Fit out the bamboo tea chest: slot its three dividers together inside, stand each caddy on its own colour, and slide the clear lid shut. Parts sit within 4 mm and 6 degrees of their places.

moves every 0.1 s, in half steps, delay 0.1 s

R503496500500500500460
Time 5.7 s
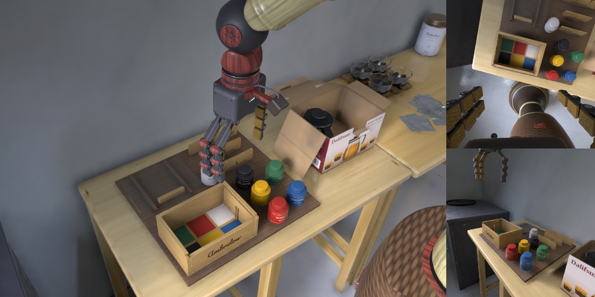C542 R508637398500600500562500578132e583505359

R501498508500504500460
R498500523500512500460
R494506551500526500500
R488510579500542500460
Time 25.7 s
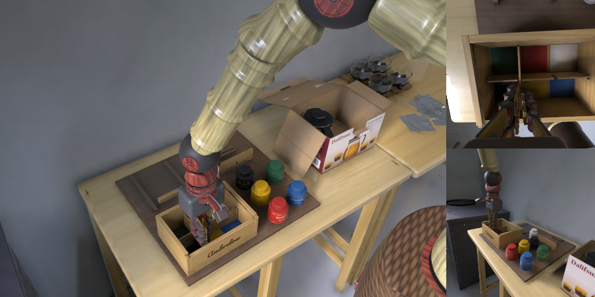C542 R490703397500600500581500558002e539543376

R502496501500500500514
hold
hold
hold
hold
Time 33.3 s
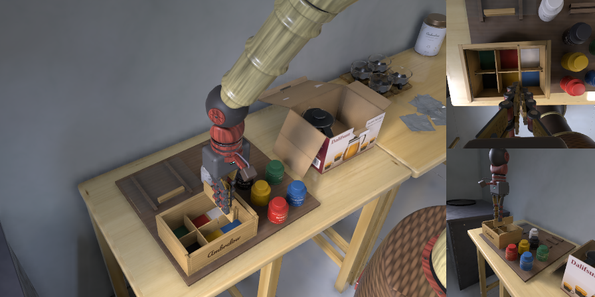C542 R503681406500600500581500558002e556527376

R502542501
R503542500
R503538500
R504534498499498502500
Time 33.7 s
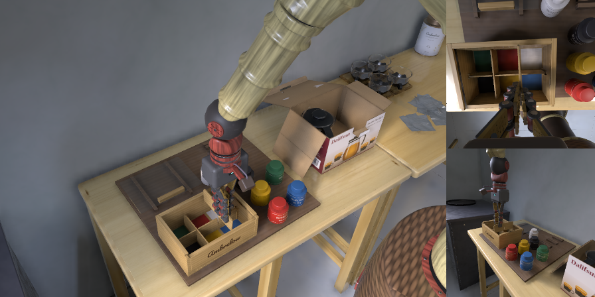C542 R503690406500600500582500558002e552532378

R503532500
R504532501500500500500
R502532501
R503530500
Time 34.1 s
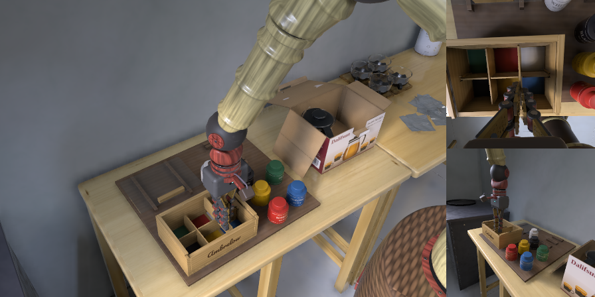C542 R503697406500600500581500558002e549536381

R503526500
R503518500
R502508501
hold
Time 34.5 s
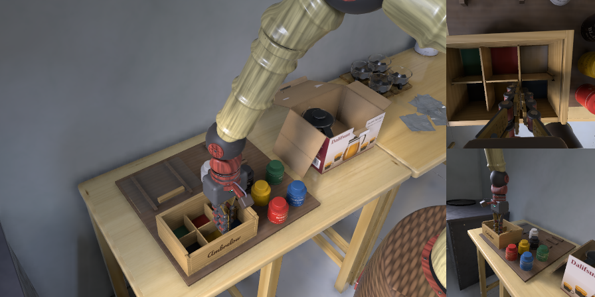C542 R503703406500600500581500558002e546541382

hold
R503500500500500500536
hold
hold
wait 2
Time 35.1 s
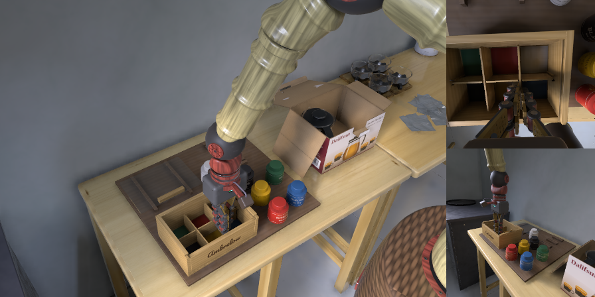C542 R503703406500600500581500558004e545541382

hold
hold
hold
hold
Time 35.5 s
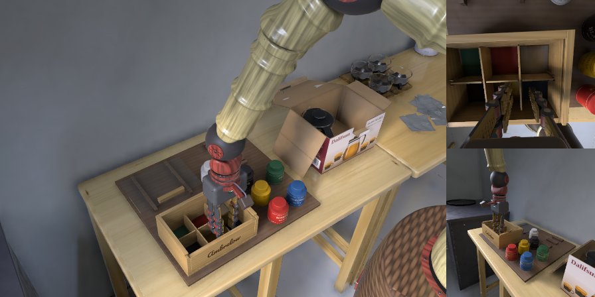C542 R503703406500600500581500558037e545541382

R502496501
R502488501
R502474501
R506450502
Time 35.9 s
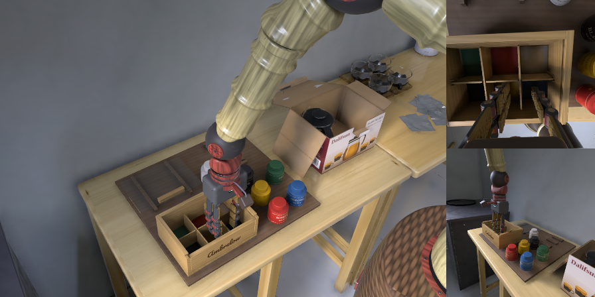C542 R503702406500600500581500558042e545541382

R512422507499502502500
R531414518499506502500
R556424535500512500500
R579452547501518498500
